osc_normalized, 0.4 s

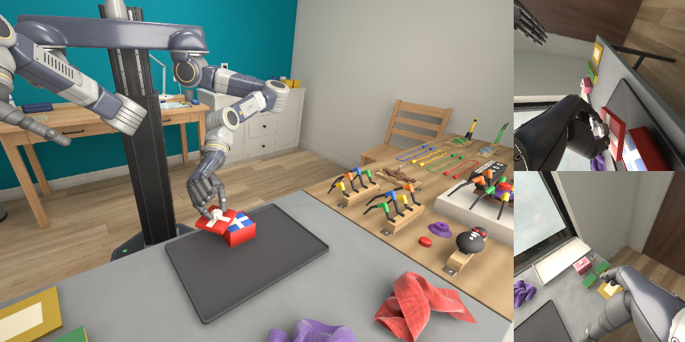R 582 -87 272, 24 62 -75, 72 -63 -29, 96, tips 15 -12 123, 21 106 124, 4 106 125, -13 107 122, -28 104 102. L 549 206 97, 58 27 -77, -42 91 0, 13, tips 15 -26 124, 15 -64 125, 7 -44 67, -10 -42 59, -22 -40 54. Base. Camera 1029 140 451, -84 29 -45, 31 95 4

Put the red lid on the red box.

[0.000, 0.000, 0.000, 0.000, 0.000, 0.000, -1.00, 0.000, 0.000, 0.000, 0.000, 0.000, 0.000, 0.000, 0.000, 0.000, 0.000, 0.000, 0.000, 0.000, 0.000, 0.000, -0.013, 0.088, -0.015, 0.009, -0.001, -0.354, 1.00, 0.000, 0.000, 0.000, 0.000, 0.000, 0.000, 0.000, 0.000, 0.000, 0.000, 0.000, 0.000, 0.000, 0.000, 0.000, 0.000, 0.000, 0.000]
